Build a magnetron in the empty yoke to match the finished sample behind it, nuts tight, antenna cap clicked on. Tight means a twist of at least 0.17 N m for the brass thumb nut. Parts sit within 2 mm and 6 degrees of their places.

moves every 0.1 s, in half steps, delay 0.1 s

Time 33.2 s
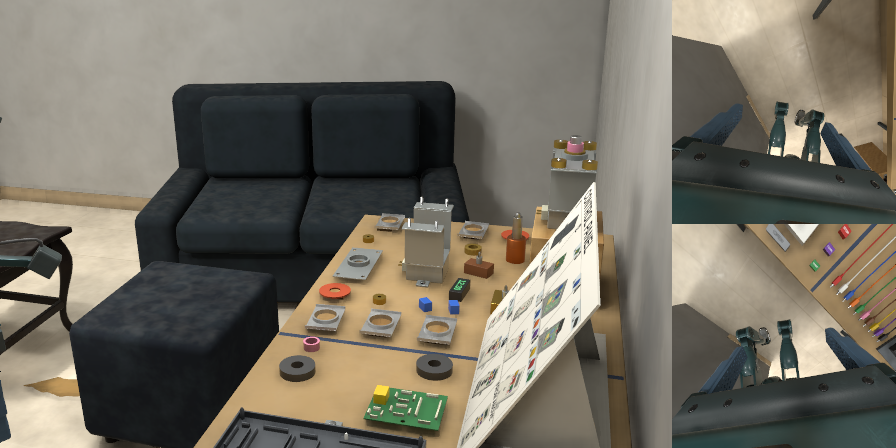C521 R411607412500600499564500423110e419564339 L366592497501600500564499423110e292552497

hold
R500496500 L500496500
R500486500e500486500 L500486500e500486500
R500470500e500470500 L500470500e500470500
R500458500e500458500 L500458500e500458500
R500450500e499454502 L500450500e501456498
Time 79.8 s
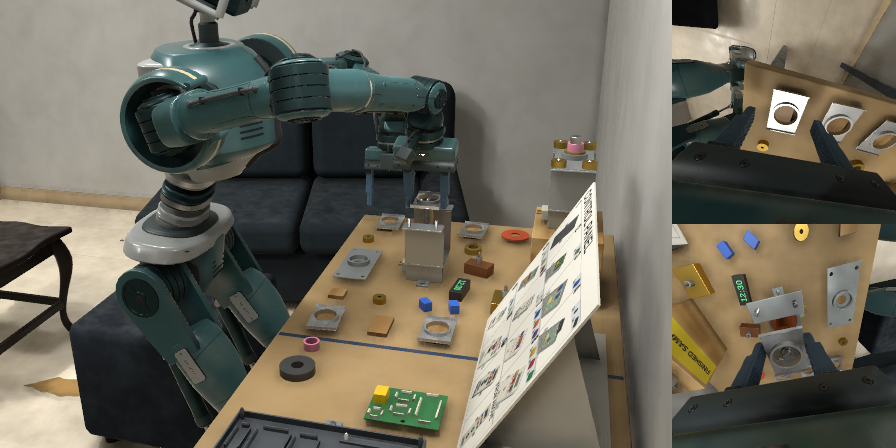C521 R538624592505598517404500527053e486553529 L526647665496599483597500476078e504584745

R500522500
hold
hold
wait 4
R500502500 L500502500
L502506501
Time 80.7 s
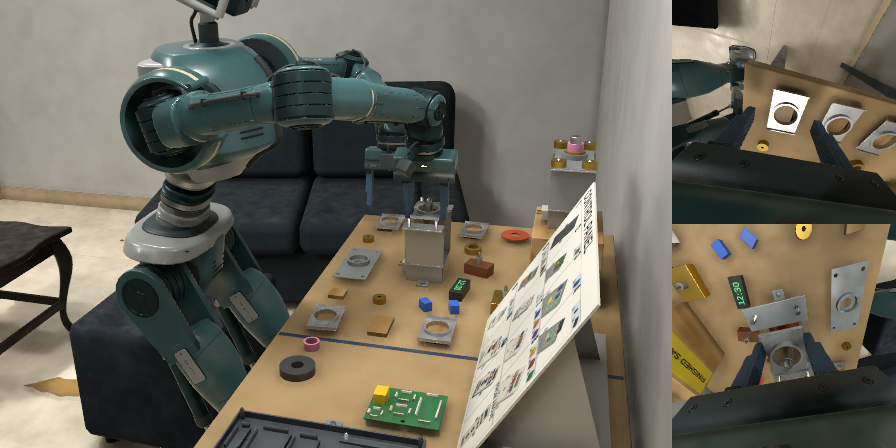C521 R538627592505598517404500527053e487555529 L526647665496599483597500476078e504584745

R500506500 L504510501
R499508502 L504510501
R500510500 L502510501
R500512500 L503510499
R500512500 L503510499
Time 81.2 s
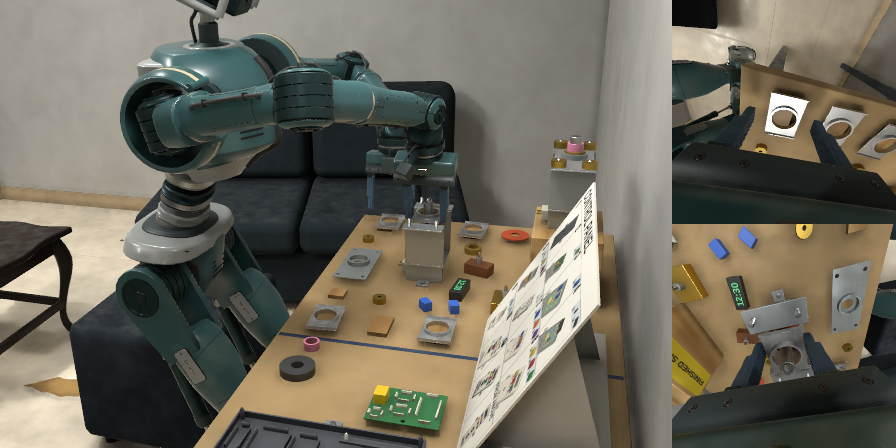C521 R538629592505598517404500527053e487556529 L527650665496599483597500476078e504585745

R500510500 L502512501
R500510500 L502512501500500500497
R500510500e503496505 L502510501
R500510500e503496505 L502510501
R502510501e503504503 L502510501
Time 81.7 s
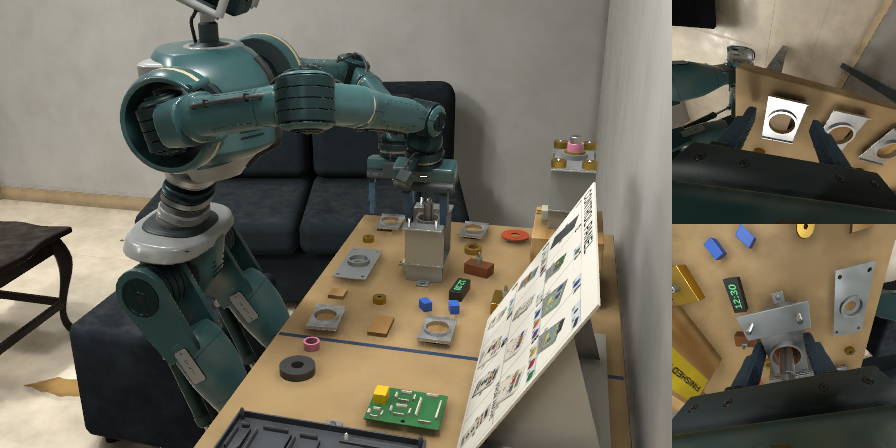C521 R538632592505598517404500527053e488556529 L527652665496599483597500476075e505586744

R500512500 L500510500500500500495
R500510500 L500510500
R500510500 L500510500500500500497
R500512500 L500512500
R500512500 L500508500500500500460
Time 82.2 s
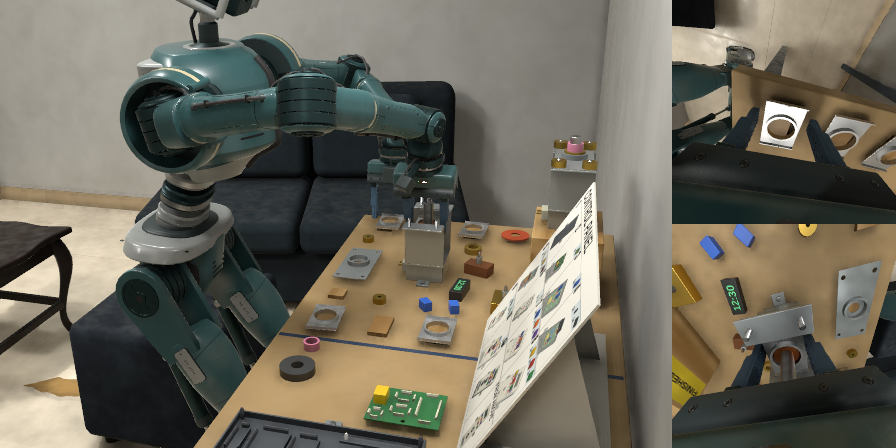C521 R538635592505598517404500527053e488558530 L527656665496599483597500476067e505587744

R500510500 L500504500500500500460
R500510500 L500500500500500500460
R500512500 L500500500500500500490
R500512500 L500500500500500500490
R500510500 L500500500500500500490
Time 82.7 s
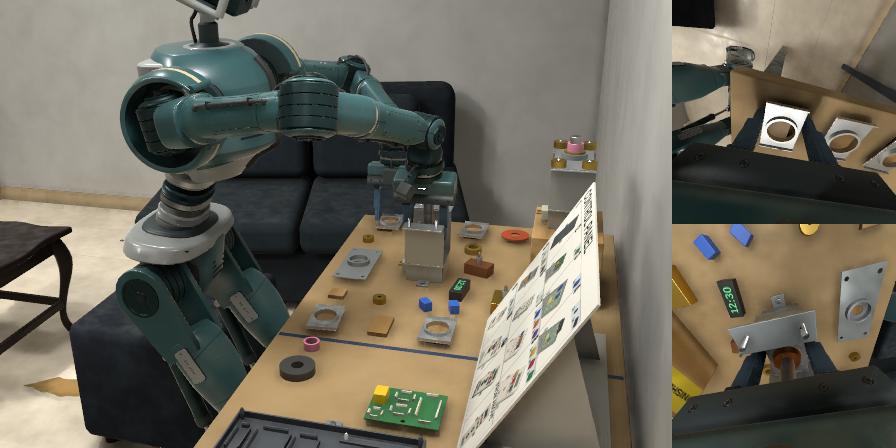C521 R538638593505598517404500527053e489560530 L527656665496599483597500476053e505587744

R500510500
R500512500
R500512500
R500510500
R500510500
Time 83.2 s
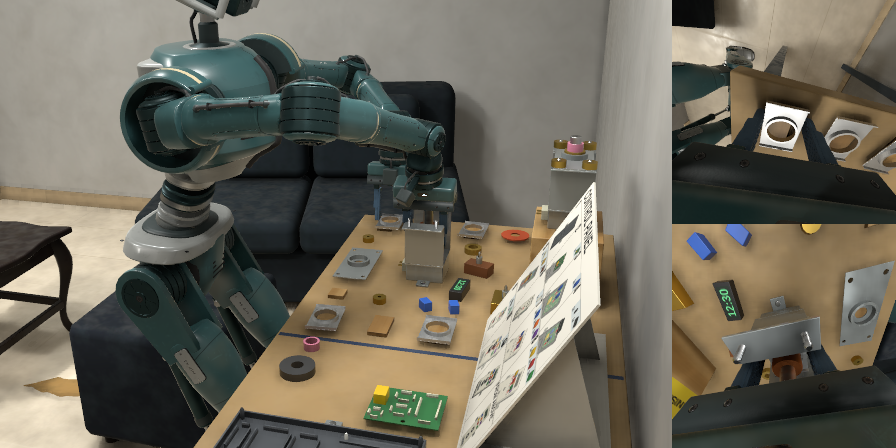C521 R538641593505598517404500527053e489561530 L527656665496599483597500476053e505587744

R500510500
R500510500
R500510500
R500508500
hold
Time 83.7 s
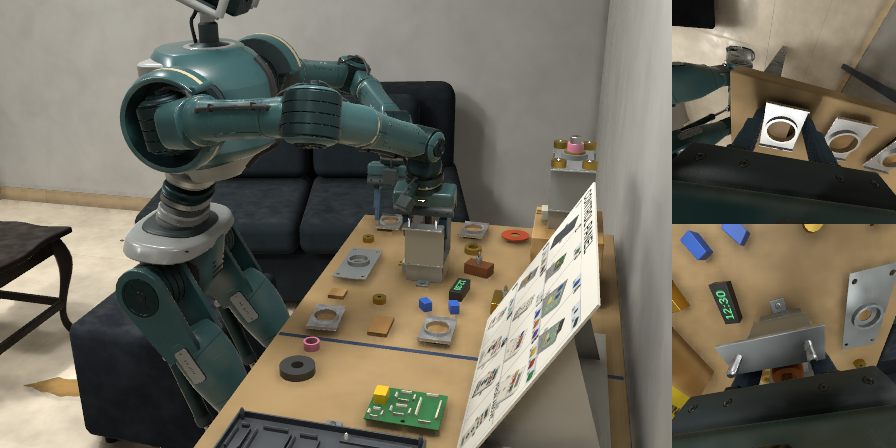C521 R538643593505598517404500527053e490562530 L527656665496599483597500476053e505587744

R500500500
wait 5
R500500500500500500512
hold
hold
hold
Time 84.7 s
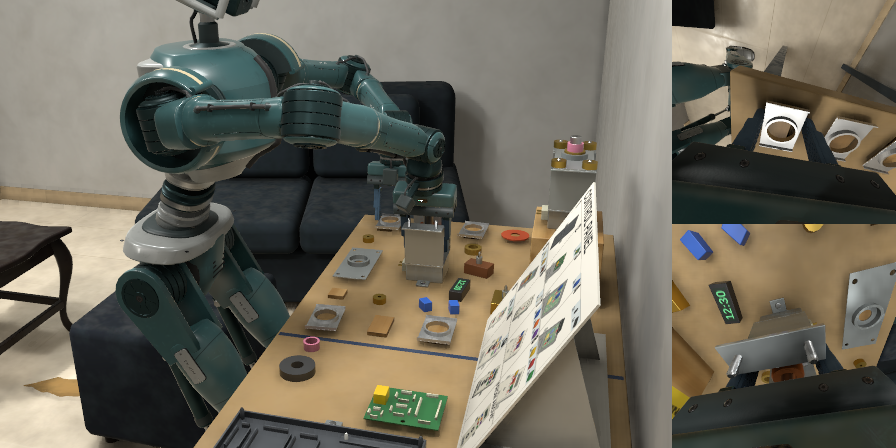C521 R538643593505598517404500527065e490562530 L527656665496599483597500476053e505587744

R500490500 L500490500
R500470500 L500470500
R500442500 L502444494
R500412500 L506414481
R500400500 L510400461
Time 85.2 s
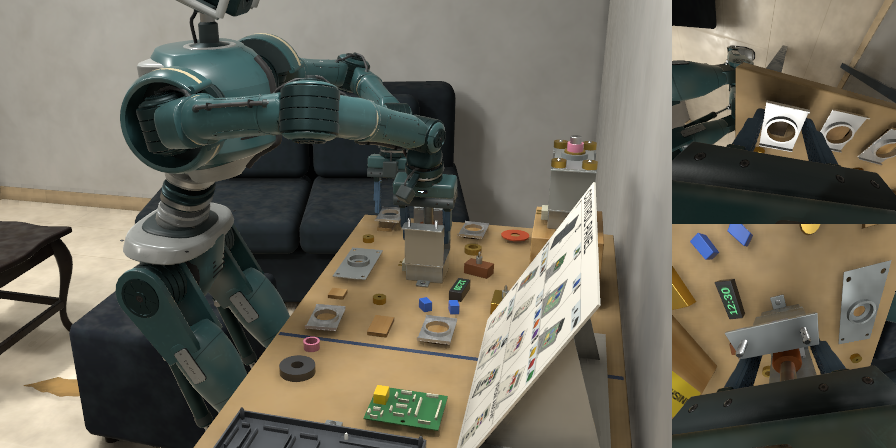C521 R538637593505598517404500527065e489559530 L527650665496599483597500476053e505585744

R500408500 L514400435
R499434491 L521412412
R500466475 L524424396500502500500e581480402
R500498448499500502504 L524436390e573474393
R499522418 L525444386e564472390
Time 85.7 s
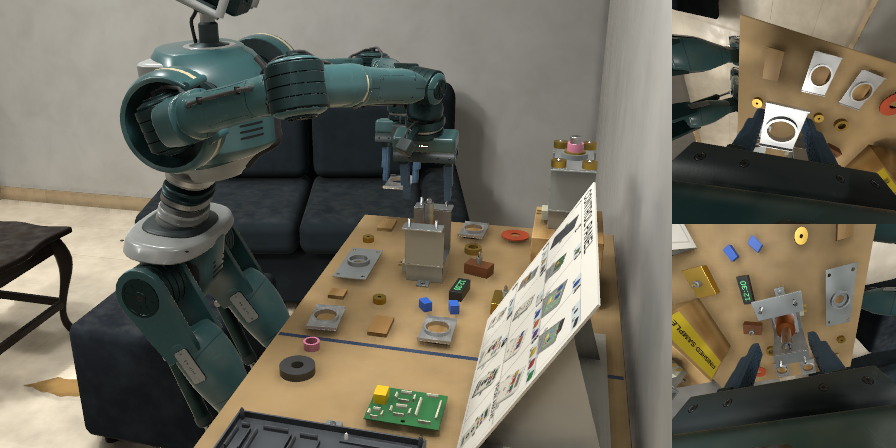C521 R538617589505598517404500527065e483551526 L532623643495599484597501475053e524579723

R497538396500500500506 L528448385e553474385
R495548383 L525454386500502500500
R497548384500500500503 L523460392
R497554384e456530459 L523474400499502497500
R497554390e460526467 L521492412
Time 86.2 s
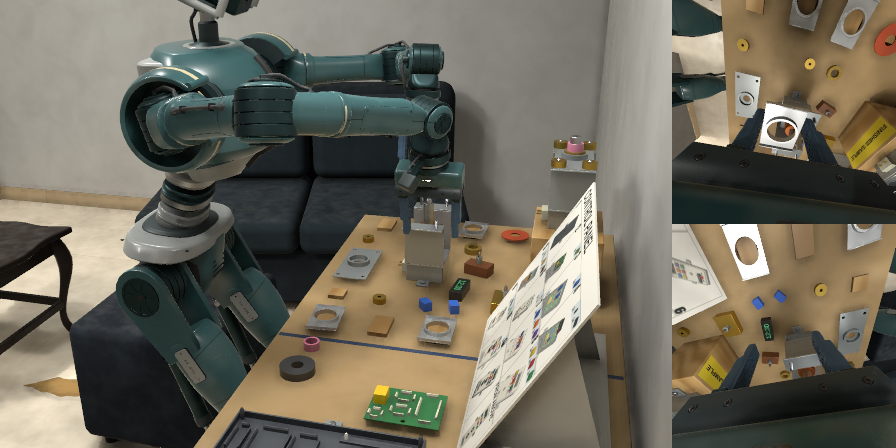C521 R537626564505598517404500527074e473558514 L538612616494599484596501474053e533574698

R496552398 L516516430
R497554409498500499504 L511538453
R499556422 L507552479
R500554441 L504554495
R499550464 L500548500
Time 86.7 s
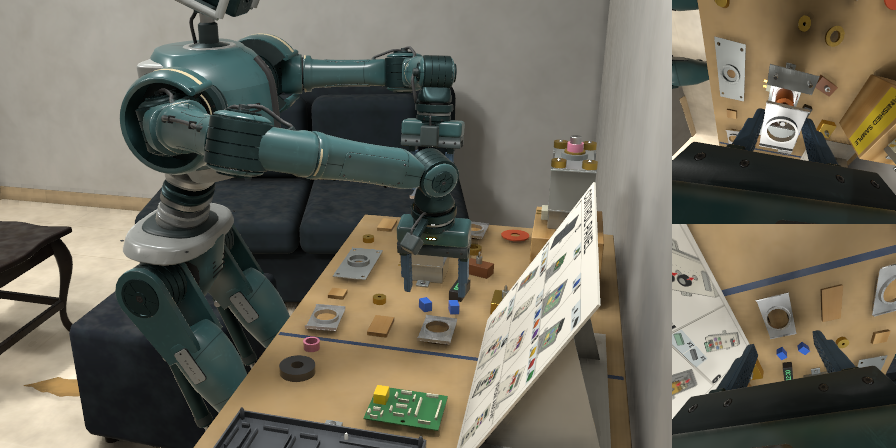C521 R536642536504598517404500527078e465568507 L542618600495599484596500473053e534577683

R499538483 L500536500
R500518494
hold
hold
hold
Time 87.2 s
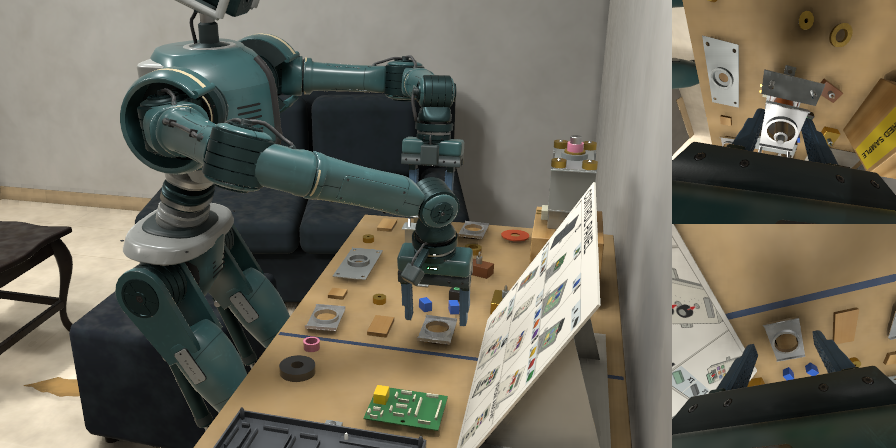C521 R536649533505599517404500527078e465570506 L542624600495599484596500473053e534579683

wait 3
R499502502 L500502500
R501506503
R501510503 L501506498
R500512500 L501508498
R499512502 L501510498
R499512502 L500510500
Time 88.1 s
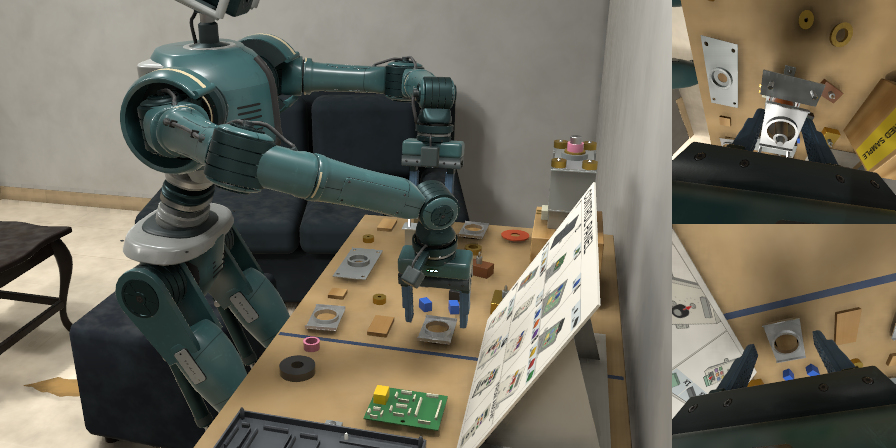C521 R536651533505599517404500527078e466571507 L542625600495599484596500473053e534580683

R499510502 L500512500
R500510500 L500512500
R500512500500500500495 L500512500
R500512500 L500510500
R499512502500500500496 L500510500
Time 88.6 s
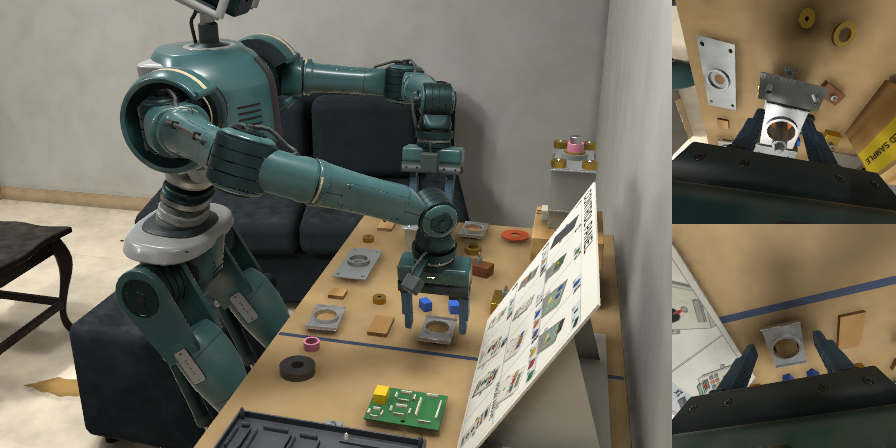C521 R536654533504598517404500527073e466572507 L542628599495599484596500473053e534582683

R499512502 L500512500
R500512500500500500497 L500512500
R500510500 L500512500
R500508500500502500460 L500510500
R500504500500502500460 L500510500
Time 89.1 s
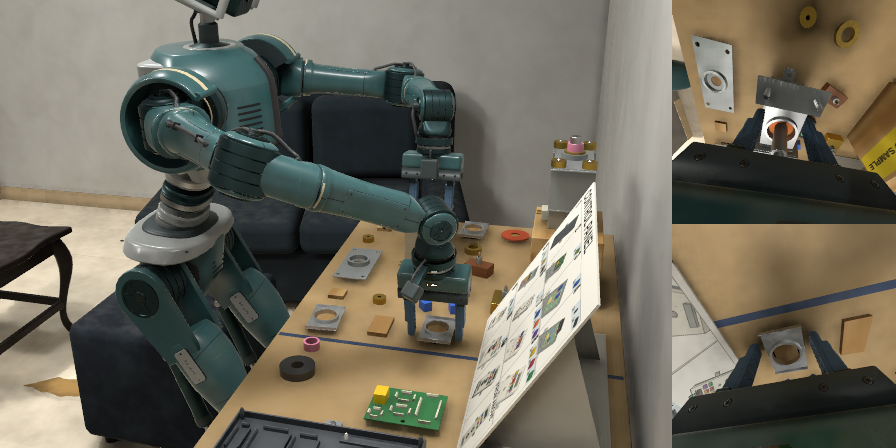C521 R536657534504598517404500527063e467574507 L542631599495599484596500473053e534583683

R500502500500500500460 L500510500
R500500500500498500490 L500512500
R500500500500500500490 L500512500
R500500500500500500490 L500510500
L499510502
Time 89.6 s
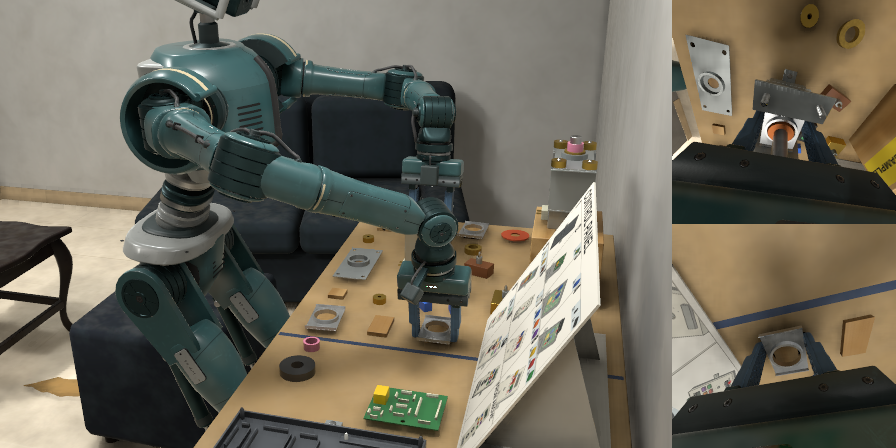C521 R536657534505598517404500527053e467574507 L542634599495599484596500473053e534585683

L500512500
L500512500
L498510499
L498510499
L500512500
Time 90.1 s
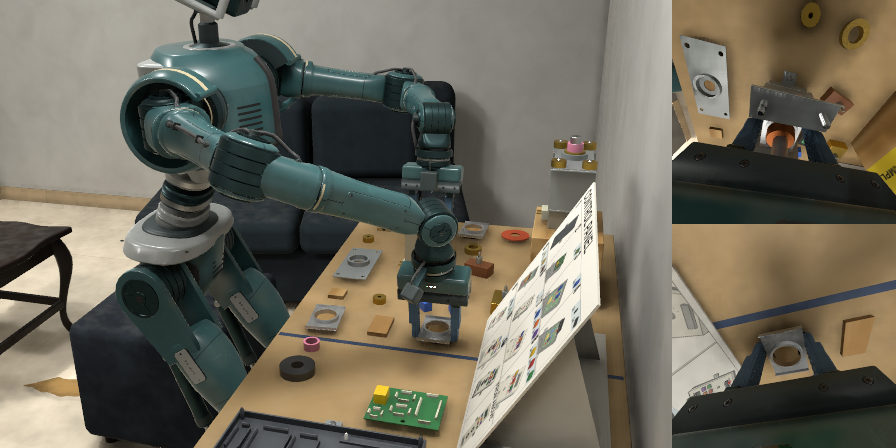C521 R536657534504598517404500527053e467574507 L542637599496599484596500473053e534586683

L500512500
L500510500
L500510500
L500510500
L500512500
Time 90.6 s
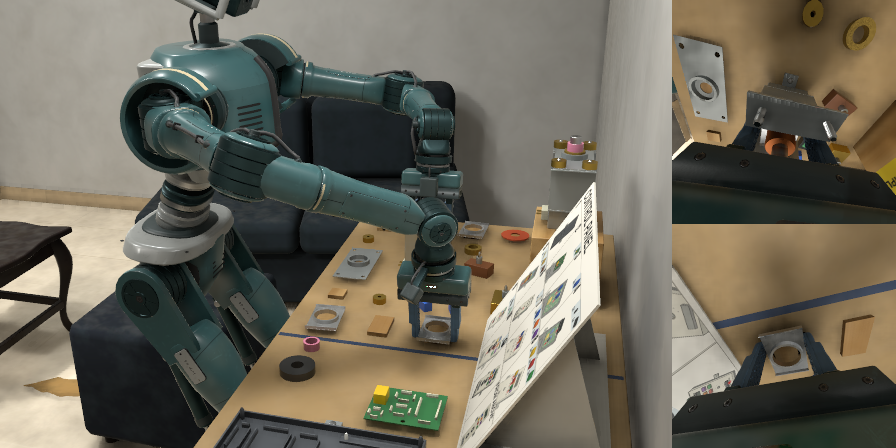C521 R536657534504598517404500527053e467574507 L542640600495599484596500473053e533587683

L500512500
L500510500
hold
L500500500
hold
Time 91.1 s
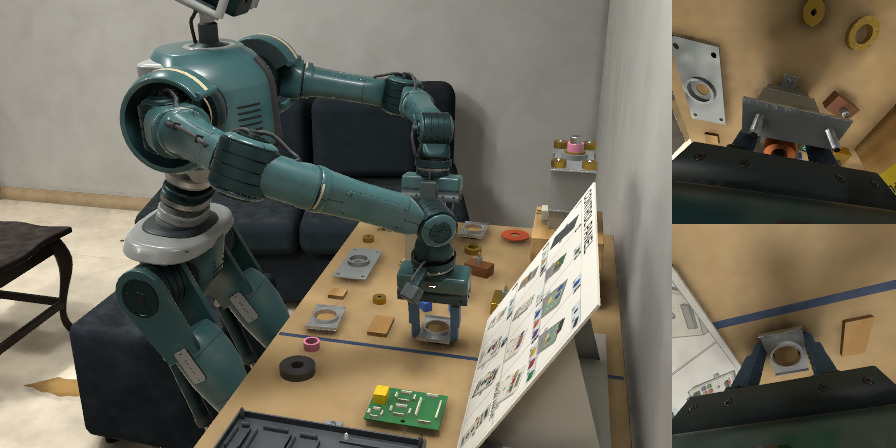C521 R536657534505599517404500527053e467574507 L542642599496598483596500473053e533588683

hold
hold
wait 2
L500500500500500500512
hold
hold
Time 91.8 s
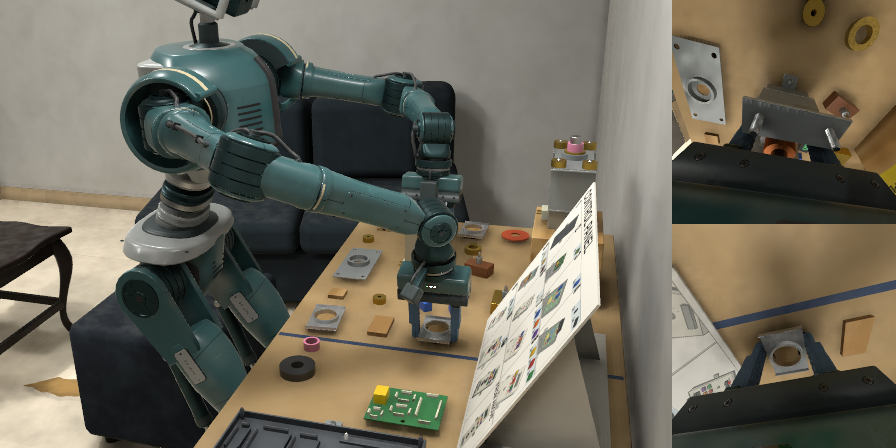C521 R536657534504599517404500527053e467574507 L542642600496599483596500473065e533588683

hold
R500492500 L500490500
R500472500 L500470500
R501444504 L500442500
R499416516 L500412500
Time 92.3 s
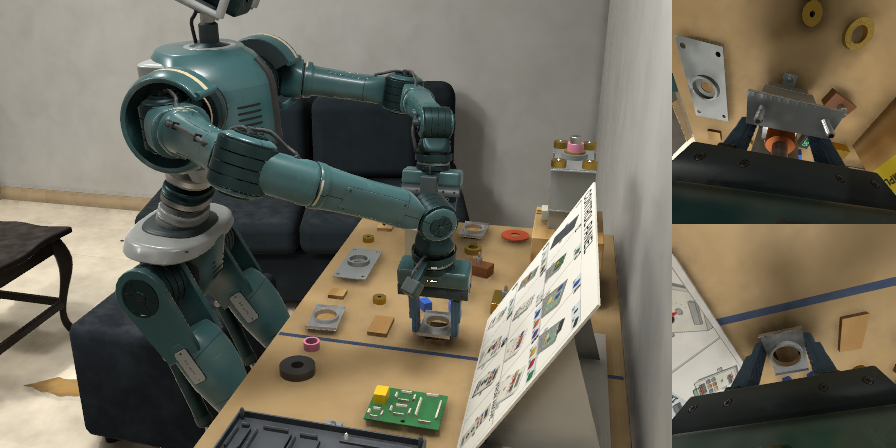C521 R536653534505599517404500527053e466573507 L542637599495599483596500473065e533587683

R501400536 L500398500
R502400559 L500406500
R502410580e517452518 L502434507
R502422595 L505468525502500501500
R503430606 L507496552504500499504
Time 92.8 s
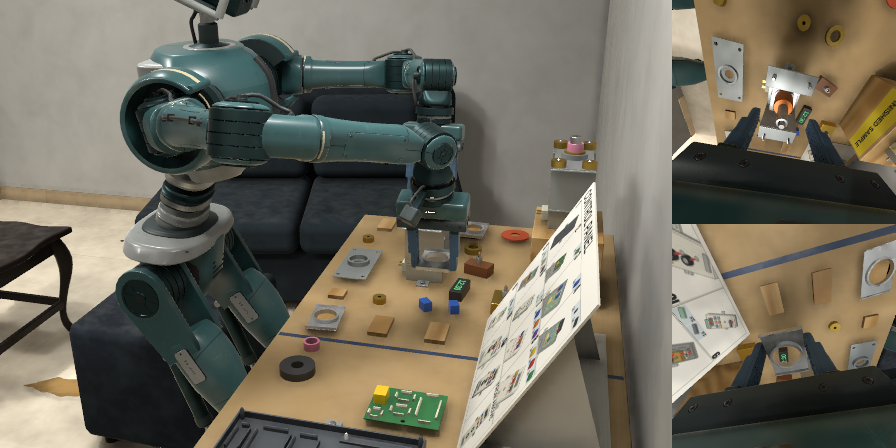C521 R537627550505599516404500527053e468560510 L542615602496599484596500473065e534575684

R503438610 L509520585507500498500
R503446610 L511538606509498499500
R504456608502500501500 L512546617511498499500
R504464602e543470551 L513550619511498499505
R502478593e539474550 L513552617509498499500
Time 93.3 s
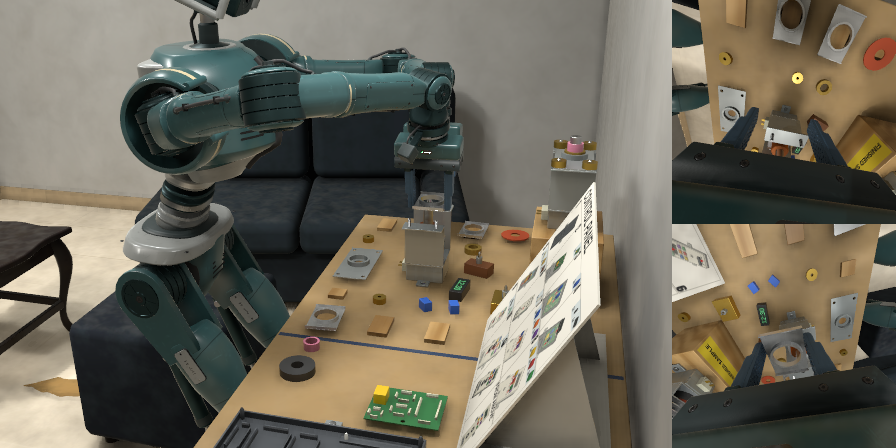C521 R538613579504599516404500527053e479551521 L545625629497600491597500475074e531579707

R502498580 L511552610509498499500
R502524559 L509554604509498497500
R502542534 L509554591509498499504
R502550513 L509556578507498498500
R499550502 L506554561506500500500
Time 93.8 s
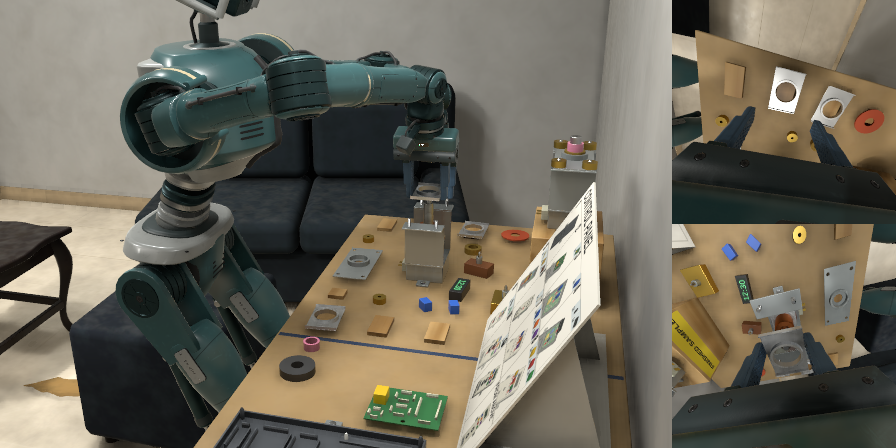C521 R538620592504599516404500527053e486553529 L548639655500600498597500477078e521583726

R500544500 L503550537504500499500
R500534500 L503536518
L500518506
R500504500
hold
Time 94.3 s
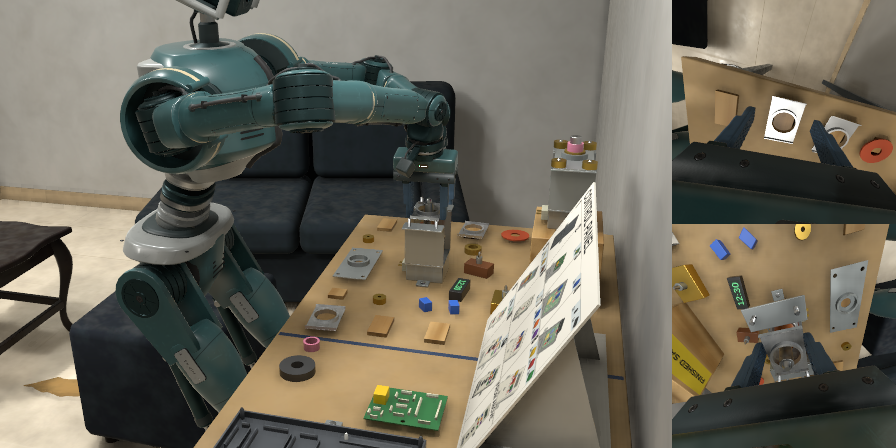C521 R538627593504599517404500527053e487556529 L548647661500600500597500477078e519586729

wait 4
L501502498
R501502498 L503506499
R501504498 L502510501
R500508500 L502510501
R500510500 L502510501
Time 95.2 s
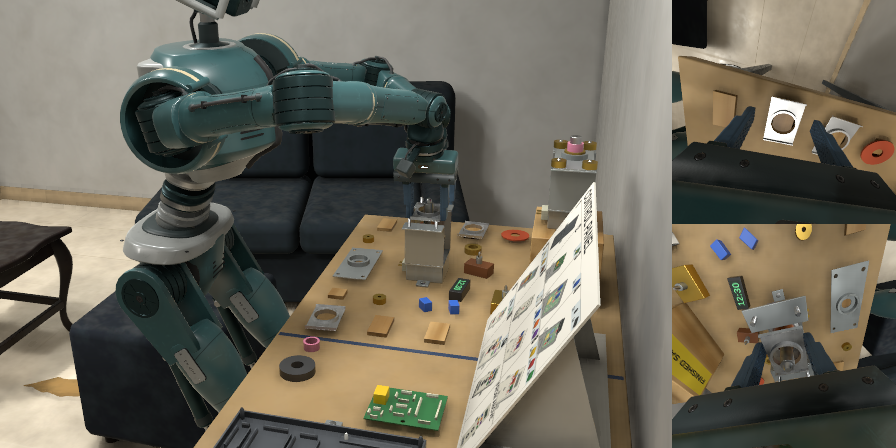C521 R538628592504598517404500527053e487556529 L549649660500600500597500477078e519586729

R500512500 L504510501
R500512500 L504510501
R500510500 L502510501500502500500
R498510499 L502510501500502500497
R498512499 L502510501
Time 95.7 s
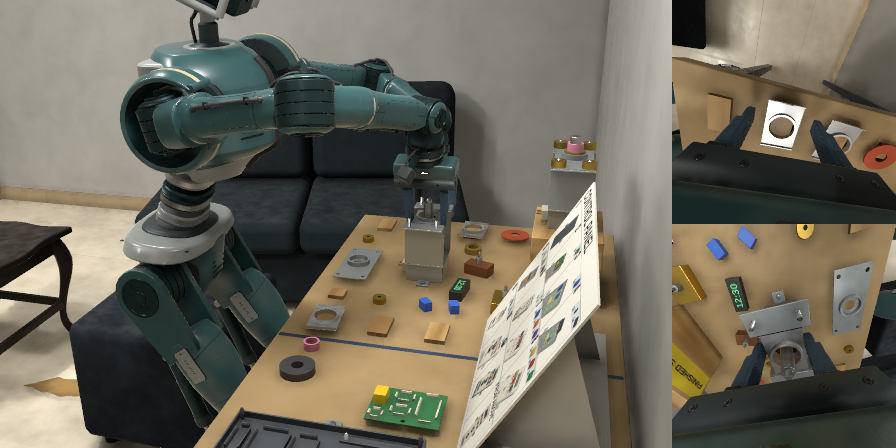C521 R538630592504599517404500527053e488558529 L550652661500600500597500476078e519587729

R500512500 L502510501
R500510500 L500512500
R500510500 L500512500500500500495
R500510500 L500510500
R500510500 L500510500500500500497
